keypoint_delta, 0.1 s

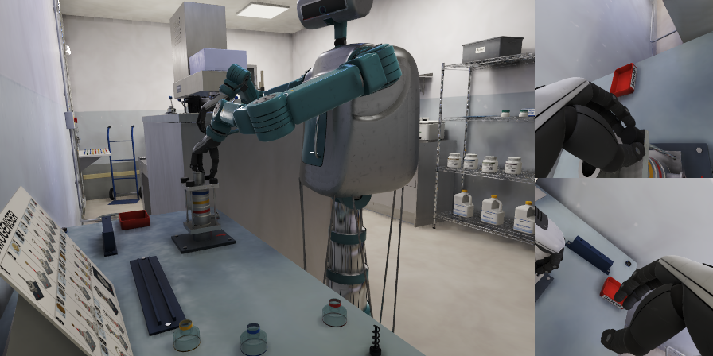R -197 50 1286, 0 100 0, -96 0 -28, 38, tips 14 20 124, 24 73 125, 7 73 125. L -202 185 1125, 0 100 0, 88 0 -48, 21, tips 18 -29 124, 24 -66 125, 5 -64 125. Base. Camera 393, -1 18 98, 100 3 0

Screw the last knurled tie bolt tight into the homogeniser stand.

R500500500t500500500m500500500 L499500501501500521500500480t497502501i500498501m501504500 B500500500
